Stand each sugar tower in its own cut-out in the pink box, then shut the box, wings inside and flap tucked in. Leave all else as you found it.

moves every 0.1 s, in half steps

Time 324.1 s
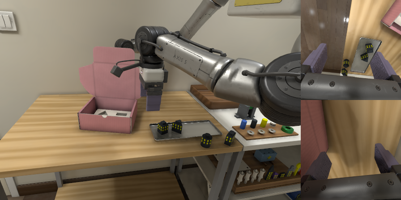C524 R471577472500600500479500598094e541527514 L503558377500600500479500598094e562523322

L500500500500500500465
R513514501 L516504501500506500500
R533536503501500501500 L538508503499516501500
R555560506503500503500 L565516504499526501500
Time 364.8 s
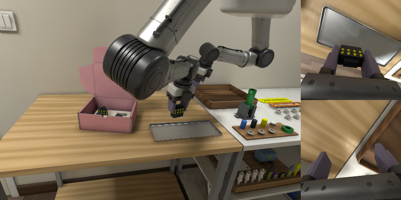C524 R567575478491596526554483582094e649536493 L530581415495599511591500542048e496521339

L398470532500522500500e438452513
L396472534500522500500e442452514
L395478533500524500500
L396484534501526501500
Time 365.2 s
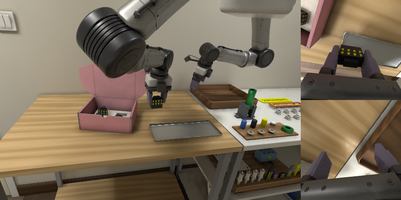C524 R567575478491596526554483582094e649536493 L508576422497599512597499526048e483511341

L395490533501528501500
L393494531501528501500
L390498531501528501500
L392500530501528501500
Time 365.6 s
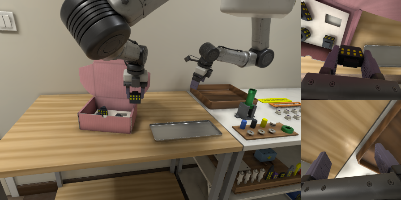C524 R567575478491596526554483582094e649536493 L486575428499599514600500506048e476503345

L406504527500526500500
L427512522500520500500e480482527
L454516514501512501500
hold
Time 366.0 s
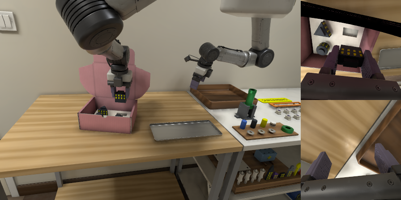C524 R567575478491596526554483582094e649536493 L472578432501599514600500494048e471500350

L497502500
L500500500500500500500
L500500500
hold
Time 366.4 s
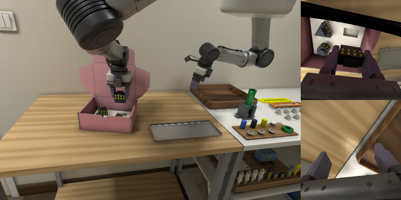C524 R567575478491596526554483582094e649536493 L472578432501599514600500494048e471500350

L502514510
L501542525
L504562534
L504568525
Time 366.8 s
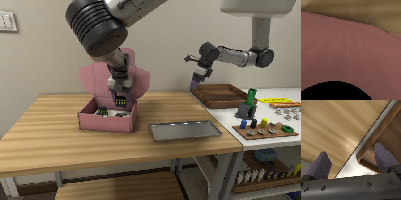C524 R568575478491596526554483582094e649536493 L473587437501599514600500494048e473504356

L500560511
L499546501
L500532500
L500528500
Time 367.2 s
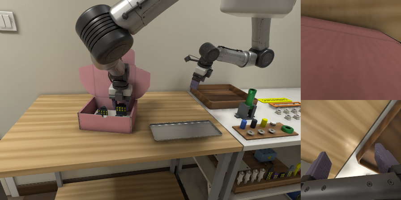C524 R567575478491596526554483582094e649536493 L472596438501599514600500494048e476509360

L500526500
L499524499
L500518500
hold
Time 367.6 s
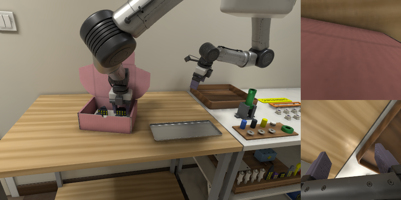C524 R567575478491596526554483582094e649536493 L473601438501599514600500494048e477512362

L500502500
hold
hold
R508492477500500500460 L500500500500500500510
R517482453500500500460 L500494500500500500509
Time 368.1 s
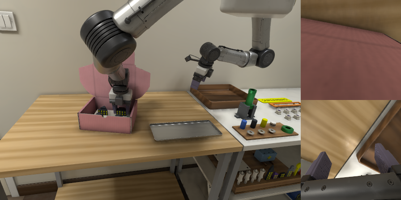C524 R568574475491596526554483582094e649536492 L472601438501599514600500494048e477512362

R525474430500500500460 L501468499
R528468421 L497438497
R529466417500500500460 L487428493500508500500e472458477
R529466414500500500460 L477436484500518497500
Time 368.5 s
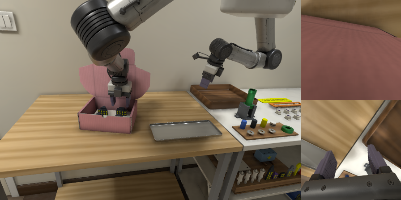C524 R574567459491596526554483582063e652537482 L471589437501599514599500490057e474507358

R529468414500500500464e526490412 L471454475500526497500
R529468417e539476383 L474470470501532496474
R528472424e545466380 L495480456503534497500
R522478441e537462400 L517480447503534497500
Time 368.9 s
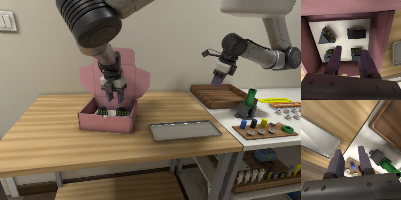C524 R580561443491596526554483582031e659533461 L468583429507599514595498468035e471499352

R512488467e521474440 L542480444501534499500
L562480446503534497500
L579484454503534497500
L587484464503532497500
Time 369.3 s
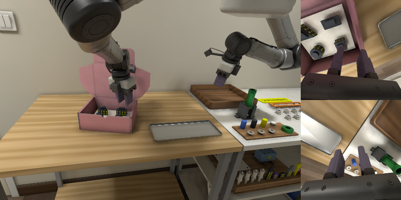C524 R581560440491596526554483582031e662529453 L481578419512598514584498446031e472495341

L583486471503528497500
L567488478503524497500
L536494488501514499500
L514498497
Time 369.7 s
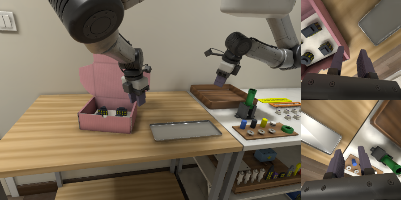C524 R581560440491596526554483582031e662529453 L493577415514598514576498435031e474494337

hold
L500500500
hold
B502503499
B507508497
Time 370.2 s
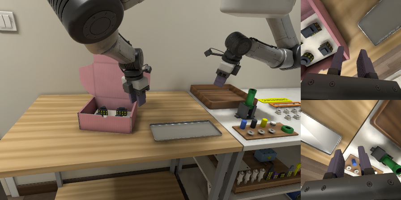C524 R581560440491596526554483582031e662529453 L493577415515598514576498434031e473494336

B514513495
B519519493
B524524491
B529529489
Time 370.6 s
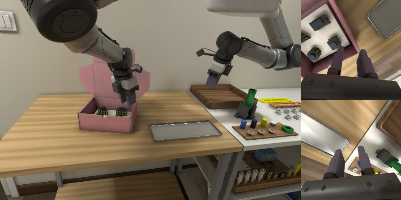C524 R570560438491596526556483581031e652529450 L481577414515598513574497433031e462494337

B534534488
B537539486
B540543485
B543547483
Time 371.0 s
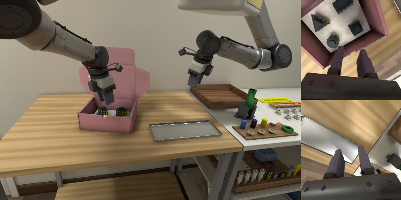C524 R548560433492596527559483579031e633529442 L458577413516598512571498430031e438494337

B546550482
B547553481
B547556481
B548558481
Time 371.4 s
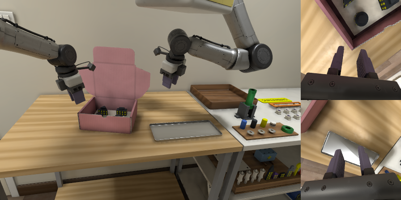C524 R520560427494596527564483575031e606529432 L430577412516598512567498426031e405494337

B548558481
B547559480
B544559480
B542558481
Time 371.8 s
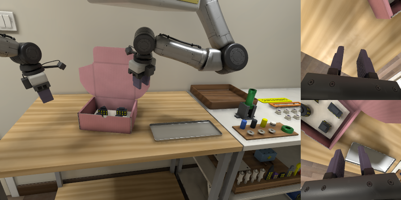C524 R491560421495596527568483572031e576529421 L400576411517598511563498422031e371494338

B541555482
B538553483
B534550484
B530546486
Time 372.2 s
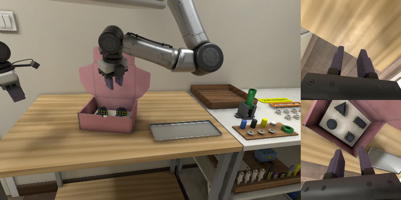C524 R466560416497596527571483568031e551529411 L374576410517598510559497419031e342494339

B527542487
B523537489
B519530491
B515524493
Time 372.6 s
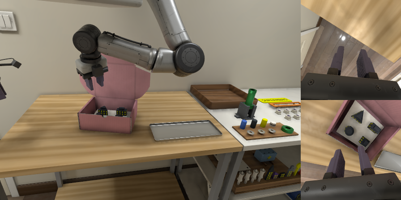C524 R450560412498596527573483566031e533529405 L358576410518598509557498418031e322494339

B511518494
B507512496
hold
hold
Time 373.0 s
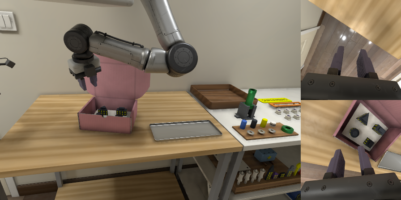C524 R445560411498596528574483565031e527529403 L354576410518598509556498417031e315494339

hold
R526506508499492504500 L522488515500506500500 B500501500
R553514517497484511500 L545476529500512500500
R583520526499478516500 L571466545501518499500
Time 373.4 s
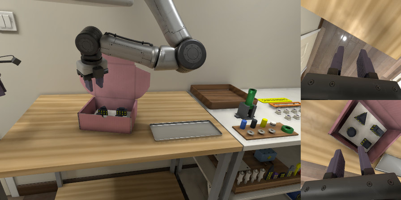C524 R453562413491596526570487571031e535527408 L360573413518598508551498414031e315496342

R594522529498474520500 L581462552501522499500
R597520528498472523500e618410640 L584456554501524499500
R598516530501470523500e602398649 L584456554501522499500
R598506530501470523500 L584456554501522499500
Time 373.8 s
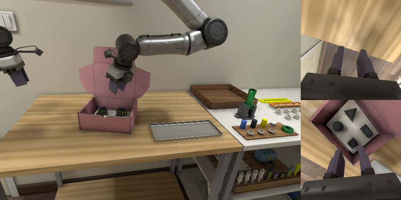C524 R473566419471593522555497584031e559509435 L377564424521598506537498407031e317500357

R600498531502470524500 L583458551501524499500
R597488534503472523500e535380641 L583458551500524497500
R596482533505472524500e505392648 L583456551500522497500
R593476536505472524500e484402645 L584456554501522499500
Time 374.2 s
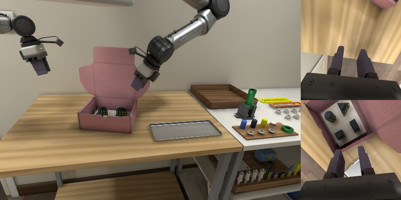C524 R493563426452586516537503593031e567485464 L394555435523597503521498402031e322503377

R590472541505472524500e472408625 L584456554503524497500
R581464549508474524500e466416606 L584456554503524497500
R569458558509474525500 L582456553503522497500
R556450569511474527500 L585458553503522497500
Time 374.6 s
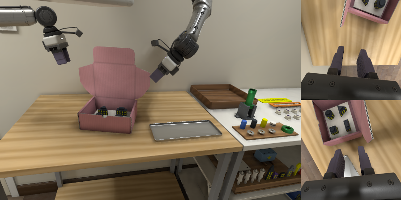C524 R509555437435576510517502598031e560467487 L412546446525597501504500400031e331503398

R539450573509476525500 L583466549501522496500
R509474555506484520500 L565494536501516499500
R483504533503492511500 L540522519501508499500
R479514510502496504500 L518526504
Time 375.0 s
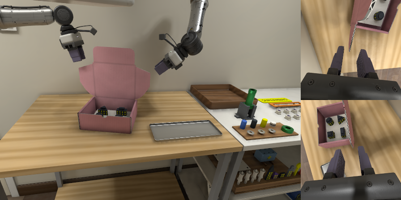C524 R510551447426567505507500600031e554457496 L424546453526597499494501400031e342504410

L506512500500502500500
hold
R500500500
R497502500 L500502500
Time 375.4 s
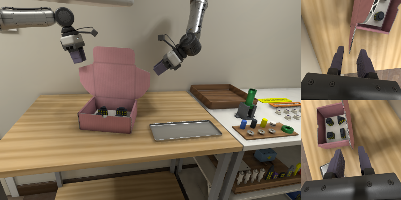C524 R510552447426567505506499600031e554458496 L424547453526597499493501400031e342504411

R484512502 L501518501
R470524502499500501469 L506536500499498499469
R465530502 L508544497
R466530504 L510542498
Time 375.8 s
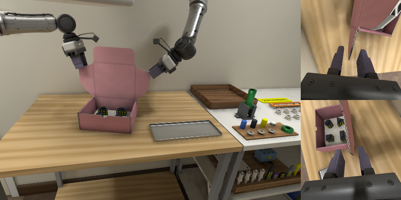C524 R504556448426567505506500600031e556461494 L425554453526596498494500400031e344507409

R469528504 L510540501
R470526502 L510538498
R480516501 L507524498
hold
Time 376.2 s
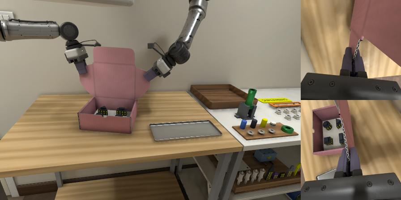C524 R499561448426567505506500600003e557466491 L427560453526596498494500400003e347510408

hold
hold
hold
R500500497500512500500 L501500496500490500500
R498500493500522500500 L501500493500480500500
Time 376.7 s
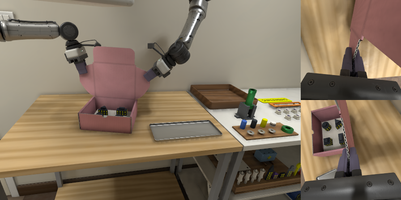C524 R499561448426567508511500599002e558466490 L427560452526596500499500400003e347511408

R498500484500530500500 L501500487500470500500
R497500483500534500500 L502500486500466500500
R495500482500538500500 L502500486500462500500
R494500483499538501500 L504500484500462500500e502518480
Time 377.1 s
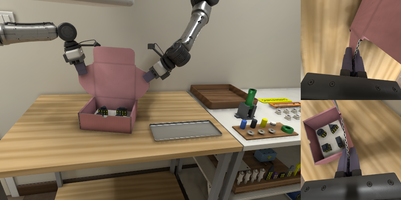C524 R498561445430567527535499594002e561472484 L427560449526596507523501403003e346515403

R493500485499538501500 L505500486500460500500
R491500486499538501500 L505500486500460500500
R490500485499540501500 L507500487497460500500
R490500485499540501500 L507500487497462500500
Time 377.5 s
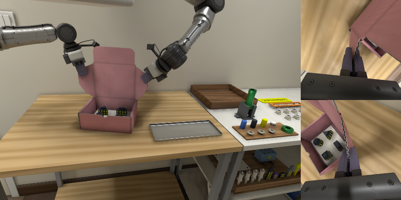C524 R497561442440567544560500580002e564480474 L428560447523596513549500413003e348519399

R488500486500538500500 L508500488500462500500
R487502488500536500500 L508500488500462500500
R487502488501538501500 L510500487501462499500
R485502486503538500500e501544438 L510502487503462500500
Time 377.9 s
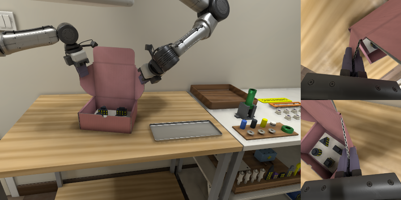C524 R494561439455566560579499561002e566488462 L430560444519596520571501429003e351524394

R484502485504538501500 L511502486504462498500
R485504486504536501500 L511502486504462498500
R485504486504536501500 L512502487504462498500
R484504488504536501500 L512502487504464498500
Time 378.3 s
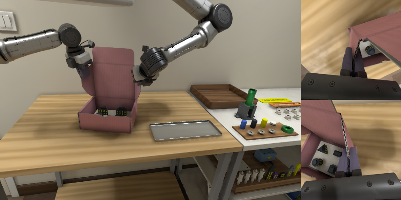C524 R491561436472564572592498538002e565497448 L433561441513595528587502451003e357530388

R484504488506538503500 L512504487506464497500
R483506486509536503500 L512504487507464496500
R484508485511534503500 L512506484510466495500
R485510483516534504500 L512508481514466494500e522522463
